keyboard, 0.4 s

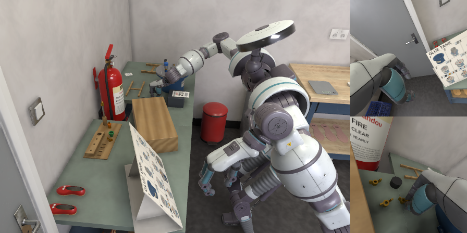R -115 984 1686, -9 99 6, -76 -10 64, 0, tips 21 45 153, 25 70 155, 9 56 79. L 147 623 568, 0 100 0, 95 0 32, 40, tips 21 -27 153, 30 -88 155, 6 -88 154. Base. Camera 1006, 2 56 83, 100 -3 0

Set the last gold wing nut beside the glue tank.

R> r9 z2 thumb 0 -2 0 index 0 1 0 middle 0 -4 9
